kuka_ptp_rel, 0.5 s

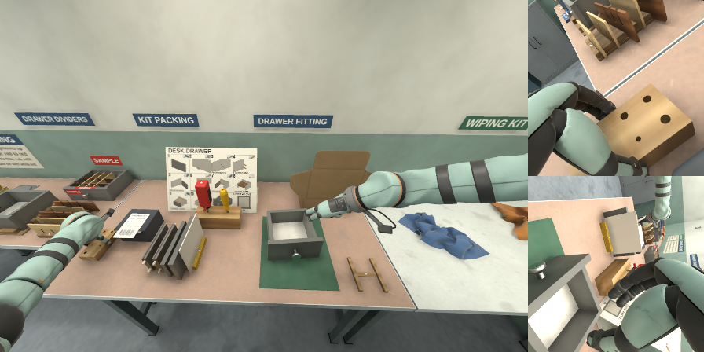R joints 114 70 -124 114 -37 15 84, 485 -150 221, 48 6 -87, -13 99 -1, 40, tips 13 13 105, 17 65 105, 3 65 105. L joints 31 54 -15 51 44 -73 110, 503 652 21, 23 -4 -97, -2 -100 4, 53, tips 13 -6 105, 17 -72 105, 3 -72 106. Torso joints 289. Base. Camera 126 4 630, 81 3 -59, 3 -100 0

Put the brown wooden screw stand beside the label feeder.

R: GRIP(40.0)
L: PTP_REL {A1 0.07, A2 -0.12, A3 -0.05, A4 -0.55, A5 -0.20, A6 0.57, A7 -0.32}
L: GRIP(38.7)
